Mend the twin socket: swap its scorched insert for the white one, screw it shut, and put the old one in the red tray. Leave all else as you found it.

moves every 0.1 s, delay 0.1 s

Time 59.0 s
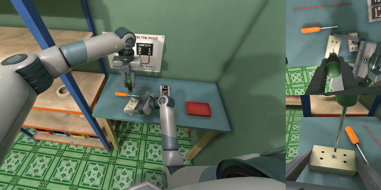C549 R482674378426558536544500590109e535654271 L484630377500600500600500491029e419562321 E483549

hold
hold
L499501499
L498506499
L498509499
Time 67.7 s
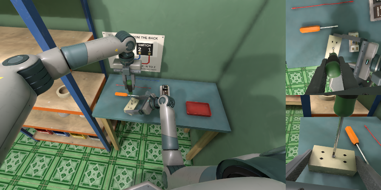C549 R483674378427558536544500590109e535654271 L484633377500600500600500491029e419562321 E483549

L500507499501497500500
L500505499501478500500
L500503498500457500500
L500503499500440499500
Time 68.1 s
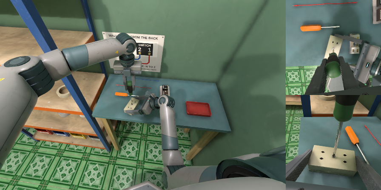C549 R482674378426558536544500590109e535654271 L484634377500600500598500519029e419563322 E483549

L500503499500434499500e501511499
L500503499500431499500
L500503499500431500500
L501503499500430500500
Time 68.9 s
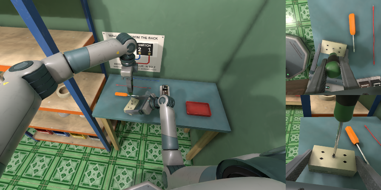C549 R482674378426558536544500590109e535654271 L484634377500600501490499599029e420567321 E483549

L500503499500430499500
L500503499500430499500e503513499
L500503499500431499500
L500503499499431499500
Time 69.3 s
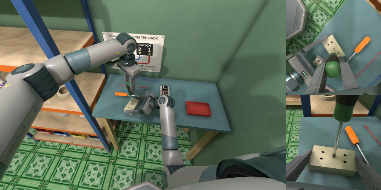C549 R482674378427558536544500590109e535654271 L484634377500600501422499562029e421569321 E483549

L499503499499431499500
L499503499500430499500
L499503499500430499500
L499503499500430499500
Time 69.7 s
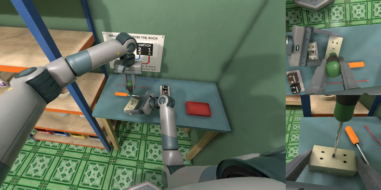C549 R482674378427558536544500590109e535654271 L484634378500600501401500487029e421572321 E483549

L499503499500431499500
L499503499500431499500e504516497
L499503498500430499500
L499503498500430499500
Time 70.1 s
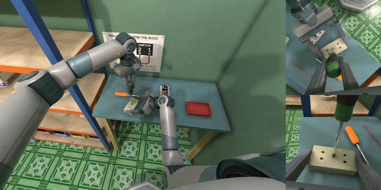C549 R482674378427558536544500590109e535654271 L484634378499600501439500420029e422576320 E483549

L499502498500434499500
L500500499
L500498499500481499500
L500493499
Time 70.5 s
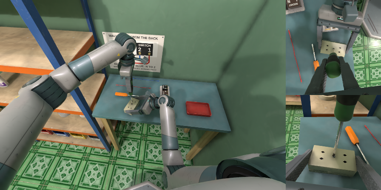C549 R483674378427558536544500590109e535654271 L484634377500600500491500400029e423578319 E483549

L500490498500504499500
L500490499500523500500
L500494499500543500500
L500497499500559500500
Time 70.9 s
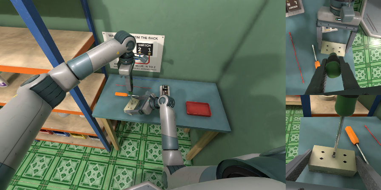C549 R483674378427558536544500590109e535654271 L484632377500600500470500405029e422576320 E483549

L501498499500565500500
L501498499500567500500
L500499499500567500500
L500498499501567500500
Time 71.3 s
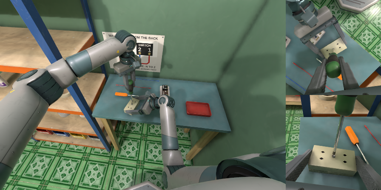C549 R482674378426558536544500590109e535654271 L484632377500600500408500460029e422572320 E483549

L500499498500568500500
L500499498500568500500
L500499498500568500500
L500499498500568500500
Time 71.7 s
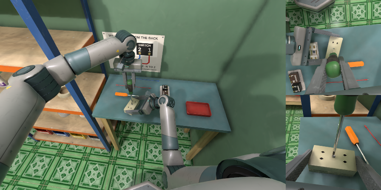C549 R483674378427558536544500590109e535654271 L484632377500600500404500527029e421569321 E483549

L500499498500568500500e499496500
L500498498500568500500
L500498498500567500500
L499498498500567500500
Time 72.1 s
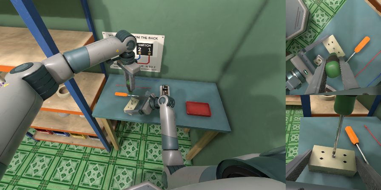C549 R483674378427558536544500590109e535654271 L484632377500600500460500592029e420567321 E483549

L499499498500568500500
L499499498500568500500
L499499498500568500500
L500498498500568500500
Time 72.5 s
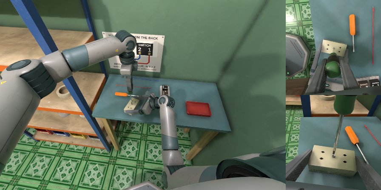C549 R483674378427558536544500590109e535654271 L484632377500600500527500596029e419564321 E483549

L500499499500568500500
L499499499500568500500
L499499499500567500500
L499499499500567500500
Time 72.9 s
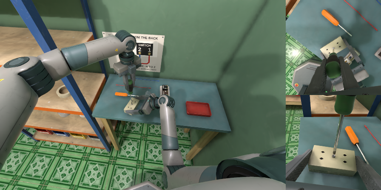C549 R483674378427558536544500590109e535654271 L484632377500600500587500549029e419562321 E483549

L499499499500564500500
L499499499500546500500
L500498499500525500500
L500498499
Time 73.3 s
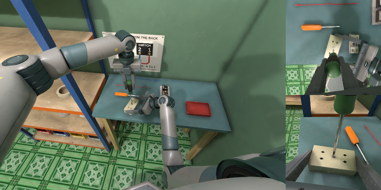C549 R483674378427558536544500590109e535654271 L484632377500600500600500493029e419561321 E483549

L500498499501503500500
L500499499
hold
hold
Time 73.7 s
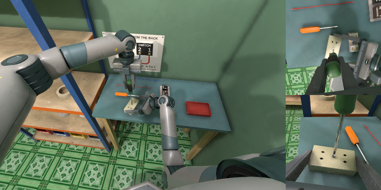C549 R483674378427558536544500590109e535654271 L484632377500600501600500490029e419561321 E483549

L499502499
L499505499
L499508499499500500500
L500508499499496500500
L500505499500478500500
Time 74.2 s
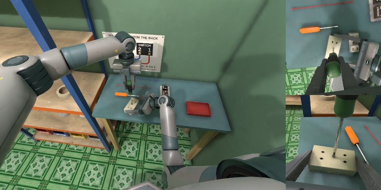C549 R483674378427558536544500590109e535654271 L484634377500600500600500490029e419562321 E483549

L501502499500457500500e502509499
L500502499500441500500
L500502499500433500500
L500502499500431500500
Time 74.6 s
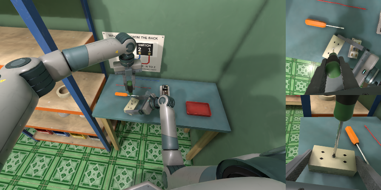C549 R482674378426558536544500590109e535654271 L484634377500600500589500546029e420564321 E483549

L500502499500430500500
L500502499500431500500
L500502499500431500500
L500502499500431500500
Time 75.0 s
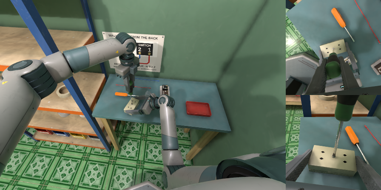C549 R482674378426558536544500590109e535654271 L484634377500600500539500592029e420566321 E483549

L500502499500430500500
L500502499500430500500e503511499
L499502499500430500500
L499502499500430500500
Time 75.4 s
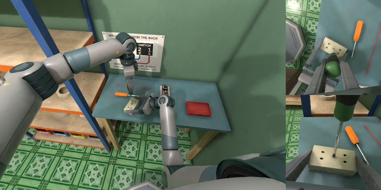C549 R482674378427558536544500590109e535654271 L484634377500600500461500592029e421568321 E483549

L499502499500430500500
L499502499500431500500
L499502498500431500500
L499502498500431500500
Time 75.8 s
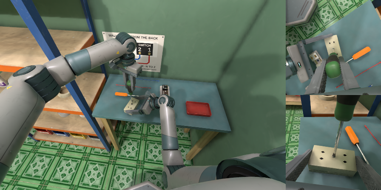C549 R482674378427558536544500590109e535654271 L484634378500600500407500536029e421571321 E483549

L499502498499430500500e505514498
L499502499499430500500
L499502498499430499500
L499502498500431499500
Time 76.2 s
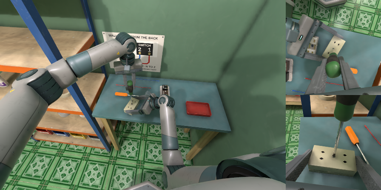C549 R482674378427558536544500590109e535654271 L484634378500600500414500450029e422574320 E483549

L499502498500431499500
L499502498500431500500
L500501498499434500500
L500499498499456500500
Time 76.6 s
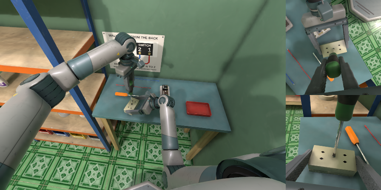C549 R483674378427558536544500590109e535654271 L484634378500600500465500406029e423578319 E483549

L500497498500481499500
L500493498
L500489498500505499500
L500489499499523500500
